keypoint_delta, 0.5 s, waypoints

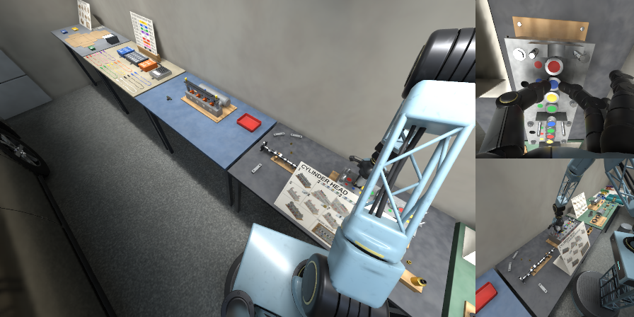R 637 808 419, 8 100 -1, 66 -4 75, 13, tips 0 -19 174, 30 106 170, 0 17 177, -30 108 170. Base. Camera 938, 0 82 57, 100 0 0

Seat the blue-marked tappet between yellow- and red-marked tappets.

R512499497475500498485502509t500497502i500516489m500504502r500517487 B500500500
